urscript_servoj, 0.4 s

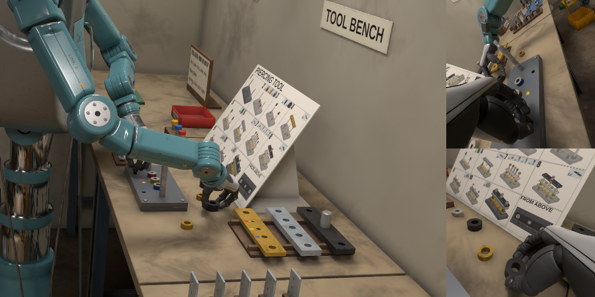R joints 31 22 -33 60 74 -50 -23, 499 -148 839, -22 41 -88, 89 46 0, 29, tips 15 25 124, 24 69 125, 7 69 125. L joints 38 29 -90 115 7 -61 52, 287 0 870, 0 -1 -100, -71 70 0, 14, tips 15 -33 124, 25 -61 125, 7 -62 125. Torso joints 430. Base. Camera 325 -1789 1520, 10 95 -31, 99 -7 12
servoj([0.5395, 0.3864, -0.5699, 1.0432, 1.2948, -0.8700, -0.4070]) # right
rq_move(178) # right
set_thumb([0.015, 0.025, 0.124]) # right
set_index([0.024, 0.069, 0.125]) # right
set_middle([0.007, 0.069, 0.125]) # right
servoj([0.6647, 0.5045, -1.5742, 2.0115, 0.1240, -1.0665, 0.9036]) # left
rq_move(218) # left
set_thumb([0.015, -0.033, 0.124]) # left
set_index([0.025, -0.061, 0.125]) # left
set_middle([0.007, -0.062, 0.125]) # left
set_torso([0.430])
set_base([0.000, 0.000, 0.0000])

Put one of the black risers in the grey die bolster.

servoj([0.5404, 0.3839, -0.5697, 1.0367, 1.2972, -0.8700, -0.4119]) # right
rq_move(217) # right
set_thumb([0.016, 0.039, 0.121]) # right
set_index([0.023, 0.061, 0.124]) # right
set_middle([0.006, 0.066, 0.125]) # right
servoj([0.6810, 0.5076, -1.5624, 2.0522, 0.1484, -1.1048, 0.8970]) # left
rq_move(212) # left
set_thumb([0.015, -0.032, 0.124]) # left
set_index([0.024, -0.062, 0.125]) # left
set_middle([0.007, -0.063, 0.125]) # left
